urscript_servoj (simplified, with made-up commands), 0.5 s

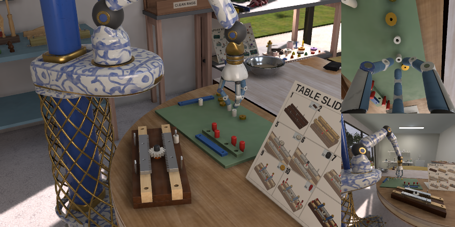R joints -17 45 -6 107 10 29 -2, 499 90 826, 0 1 -100, 100 9 0, 23, tips 0 -19 147, 17 10 146, -17 9 147. Torso joints 570. Base. Camera 937 -1207 1426, -43 80 -42, 89 45 -4
servoj([-0.2881, 0.7820, -0.1124, 1.8652, 0.1777, 0.5059, -0.0427])
rq_move(214)
set_thumb([0.000, -0.019, 0.147])
set_index([0.017, 0.010, 0.146])
set_middle([-0.017, 0.009, 0.147])
set_torso([0.570])
set_base([0.000, 0.000, 0.0000])

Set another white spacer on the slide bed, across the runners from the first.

servoj([-0.2813, 0.8469, -0.0996, 1.8435, 0.1840, 0.4615, -0.0456])
rq_move(213)
set_thumb([0.000, -0.020, 0.147])
